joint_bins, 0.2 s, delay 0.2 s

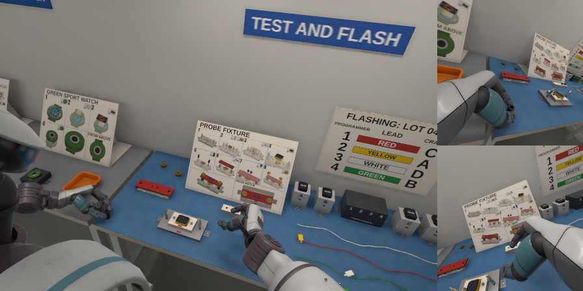R joints 76 76 -78 130 17 -24 120, 596 -171 131, 14 77 -62, 98 -18 1, 29, tips 22 24 153, 22 92 155, 8 54 92. L joints -27 71 10 131 34 -7 82, 447 274 33, 14 -78 -61, -98 -18 1, 4, tips 21 -41 153, 23 -77 155, 9 -54 92. Torso joints 460. Camera 50 -398 858, 72 37 -59, 49 -87 4

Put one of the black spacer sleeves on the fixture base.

128 128 128 128 129 128 127 61 128 128 128 128 128 128 128 128 128 147 134 116 132 131 120 131 0 128 128 128 128 128 128 128 128 125 128
